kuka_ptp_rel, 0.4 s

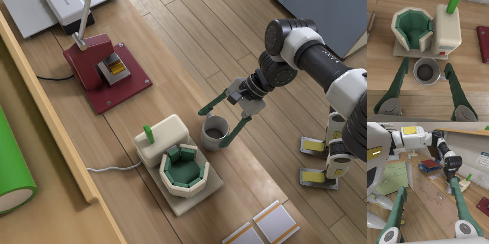R joints 86 52 -27 123 -60 36 -116, 446 -119 401, -10 95 -29, 95 18 26, 124. L joints 127 21 -114 92 -83 -28 23, 695 298 106, 48 40 -78, 64 -77 0, 100. Torso joints 447. Camera 715 630 869, 9 -40 -91, -98 -19 -1

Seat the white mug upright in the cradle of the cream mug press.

L: PTP_REL {A1 -0.09, A2 -0.05, A3 0.08, A4 -0.08, A5 -0.13, A6 -0.10, A7 0.22}
L: GRIP(59.9)
